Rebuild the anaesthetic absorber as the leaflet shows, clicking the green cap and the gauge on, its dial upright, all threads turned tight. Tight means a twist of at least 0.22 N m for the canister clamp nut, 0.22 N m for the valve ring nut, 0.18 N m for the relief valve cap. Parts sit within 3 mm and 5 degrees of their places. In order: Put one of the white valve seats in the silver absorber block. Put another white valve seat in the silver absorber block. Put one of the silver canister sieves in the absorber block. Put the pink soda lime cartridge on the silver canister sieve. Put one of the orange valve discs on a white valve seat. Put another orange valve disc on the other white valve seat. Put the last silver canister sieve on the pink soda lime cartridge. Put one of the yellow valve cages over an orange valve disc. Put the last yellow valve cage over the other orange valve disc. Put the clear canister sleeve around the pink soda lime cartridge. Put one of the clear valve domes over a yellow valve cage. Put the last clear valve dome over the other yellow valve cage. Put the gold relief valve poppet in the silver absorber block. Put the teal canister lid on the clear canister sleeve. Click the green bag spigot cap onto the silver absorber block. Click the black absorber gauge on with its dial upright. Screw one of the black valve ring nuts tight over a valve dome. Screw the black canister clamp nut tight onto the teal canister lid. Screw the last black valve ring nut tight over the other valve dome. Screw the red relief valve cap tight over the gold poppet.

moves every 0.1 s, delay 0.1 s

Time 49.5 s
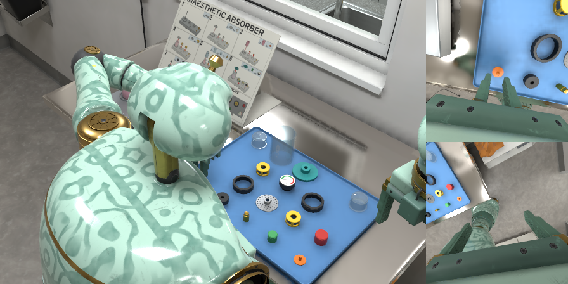C541 R582662372500600501555501416110e584634306 L495738488500600501571500430025e428669513

hold
hold
L499509500
L498517500
L499517500
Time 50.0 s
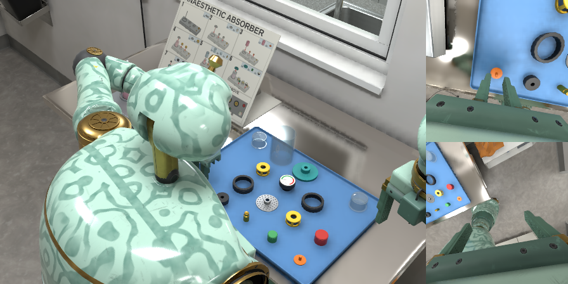C541 R582662372500600501555501416110e584634306 L495742488501600500571500430025e428670513

L500512500
L500506500
hold
hold
L500499500500500500475
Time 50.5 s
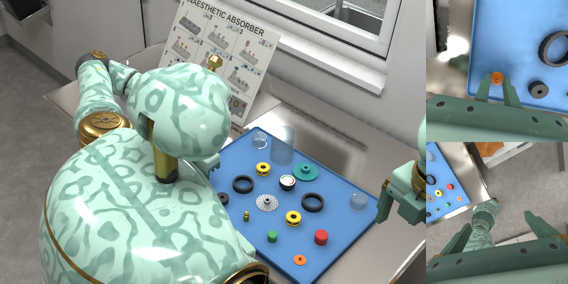C541 R582662372500600501555501416110e584634306 L495746488501600500571500429025e428671513

hold
hold
hold
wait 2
L497489504
L494479512
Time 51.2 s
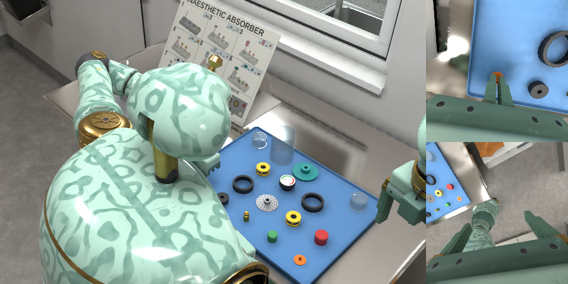C541 R582662372500600501555501416110e584634306 L494745488501600500571500429005e427671512

L487475525
L481475538
L479479545
L478483547
L477486548
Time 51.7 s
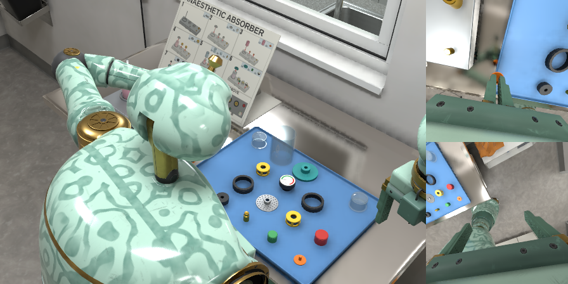C541 R582662372500600501555501416110e584634306 L486733506501600500571499429005e412666506

L476488548
L476489548
L477490549
L477491549
L477491549
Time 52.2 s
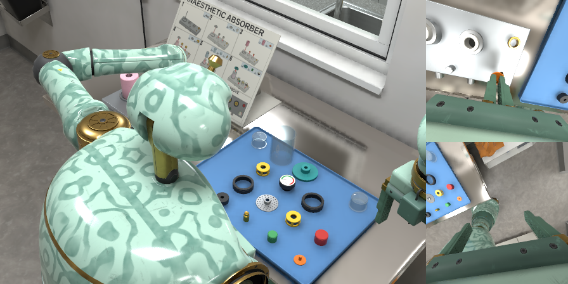C541 R582662372500600501555501416110e584634306 L473726533501600499571499429005e406665503

L477492549
L477495549
L478501547
L479506542
L486511529
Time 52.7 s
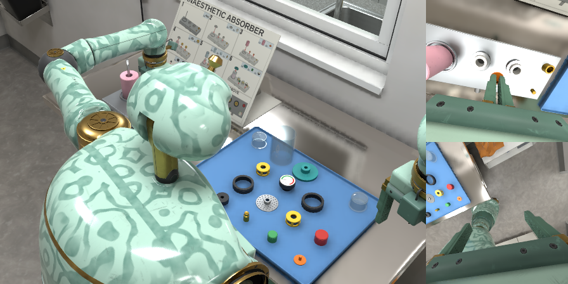C541 R582662372500600501555501416110e584634306 L460724559502600499571498429005e412666506

L494513515
L498508505
L500503501
hold
hold
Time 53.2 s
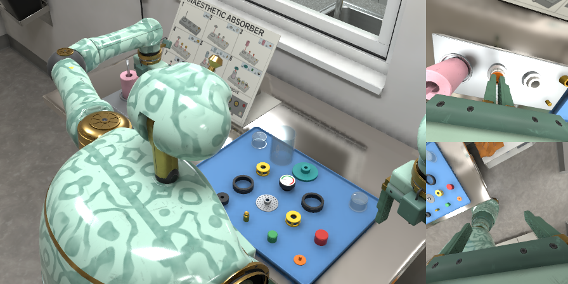C541 R582662372500600501555501416110e584634306 L458728565501600500571499429005e414666507

hold
hold
L500499499
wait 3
L500500500
L500502499
L500504499
L500505500
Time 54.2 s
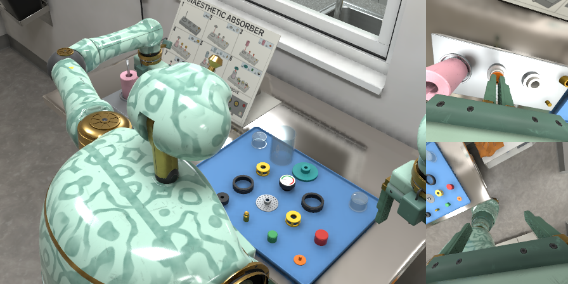C541 R582662372500600501555501416110e584634306 L458729565501600500571499429005e414666507

L500504500
hold
hold
L499501500500500500515
hold
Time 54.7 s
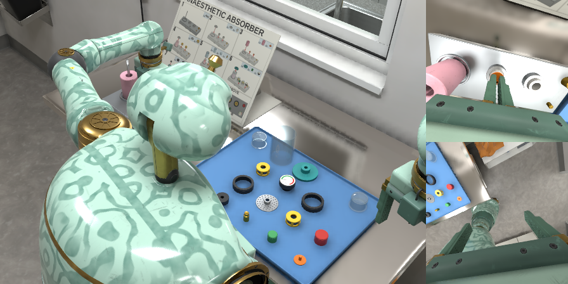C541 R582662372500600501555501416110e584634306 L458730565501600500571499429010e414667507

L500500500
hold
L500492499
L500481499
L507478490500500500504
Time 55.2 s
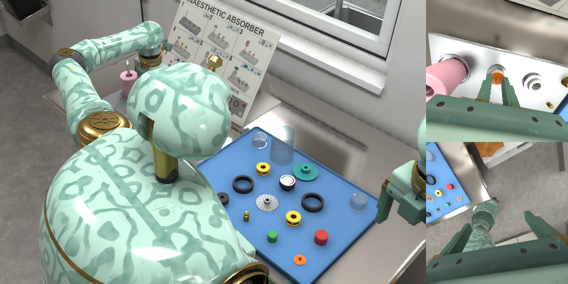C541 R582662372500600501555501416110e584634306 L458728565501600500571499429020e413666507

L519484473
L528492460
L531498455
L531502454
L532503454
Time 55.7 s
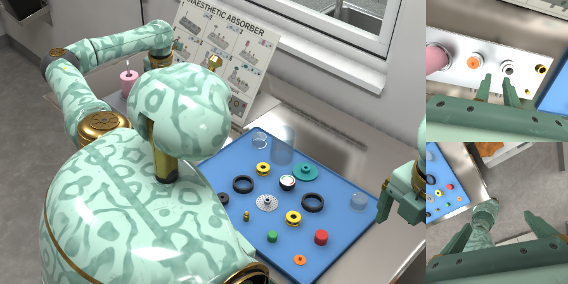C541 R582662372500600501555501416110e584634306 L470723548501600501571500429024e410665505

L532503454
L532504454
L532504454
L532504454
L532504454e525501511
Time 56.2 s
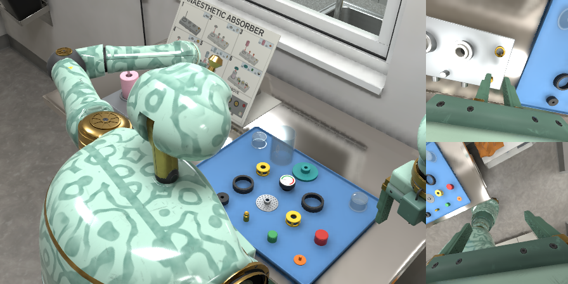C541 R582662372500600501555501416110e584634306 L488725523501600501571500429024e417667509

L532504454
L532504455
L531504454
L531504454
L532504454
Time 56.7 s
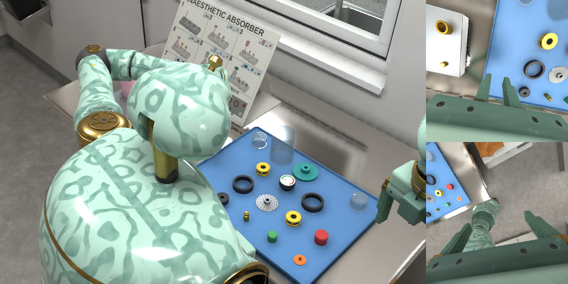C541 R582662372500600501555501416110e584634306 L505727498500600501571500430024e437668515

L532503455
L531503455
L531503455
L531503455
L531503455
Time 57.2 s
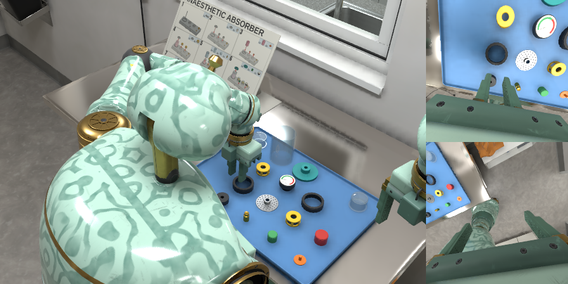C541 R582662372500600501555501416110e584634306 L523729473500600501571500429024e466669514

L532504455
L532504455
L531504455
L531504455
L532505455
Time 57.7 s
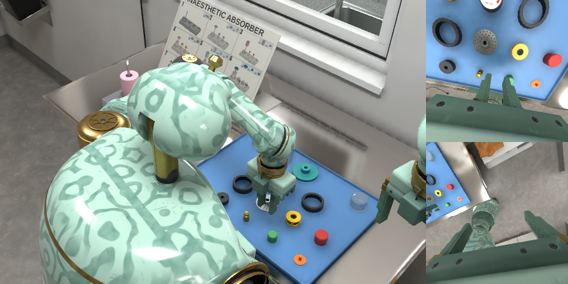C541 R582662372500600501555501416110e584634306 L540731448500600500571500429024e495669501

L531507457
L529510459
L522512468e523512473
L514512481e512514483
L507509492
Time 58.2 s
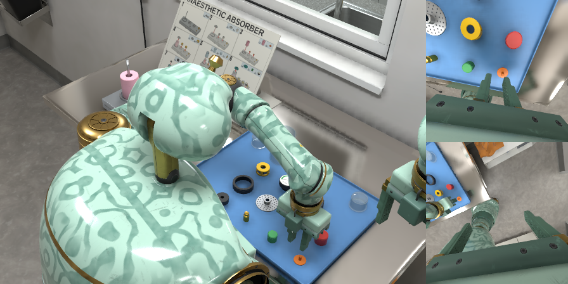C541 R582662372500600501555501416110e584634306 L554737427500600500571500430024e511674484

L502504497
hold
hold
hold
hold
L499500501
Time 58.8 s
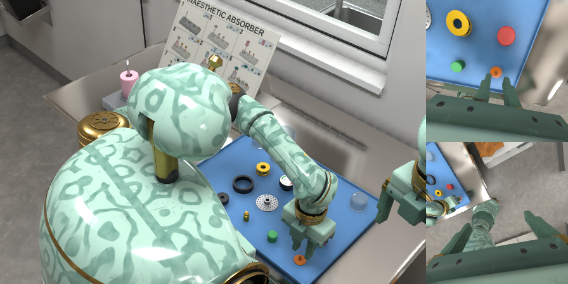C541 R582662372500600501555501416110e584634306 L555738426500600500571500429024e512675484

hold
hold
hold
L499509501
L499517502
L499517501
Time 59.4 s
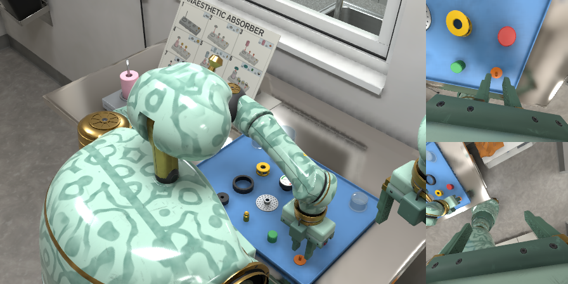C541 R582662372500600501555501416110e584634306 L555741426500600500571500429024e511677484

L500512500
L499506500
hold
hold
L500500500500500500475
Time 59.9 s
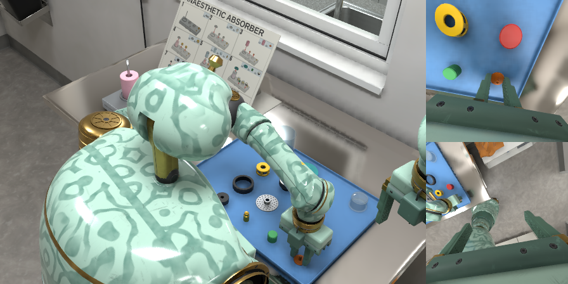C541 R582662372500600501555501416110e584634306 L555746427500600500571499429024e511680484

hold
hold
hold
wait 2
L496489504
L492479511
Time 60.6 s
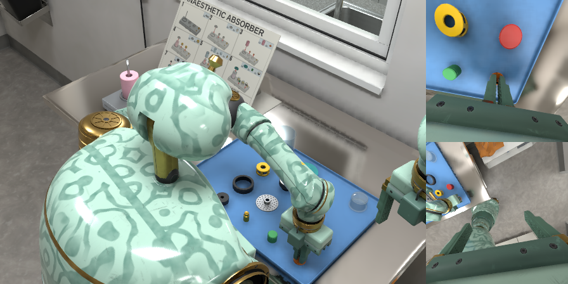C541 R582662372500600501555501416110e584634306 L555745427500600500571500429005e510678485

L484477525
L476479536500500500500
L471484542e463490536
L469489544e458496534
L470492545
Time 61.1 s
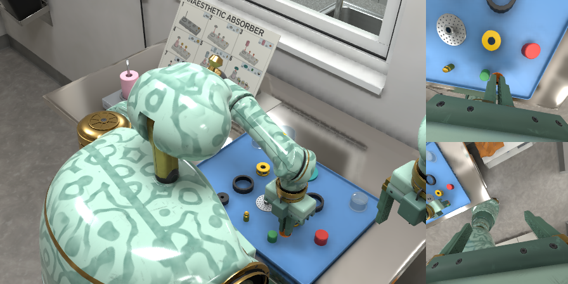C541 R582662372500600501555501416110e584634306 L543735444502600499571498429005e493672502

L470493545
L469494545
L469495546
L469496546
L469496546
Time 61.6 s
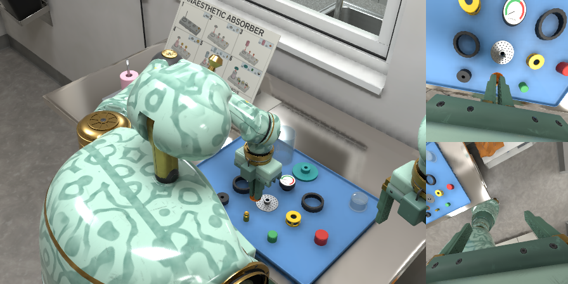C541 R582662372500600501555501416110e584634306 L527731469502600500571499429005e465669514

L469496545
L469495545
L469495546
L469496546
L469496545
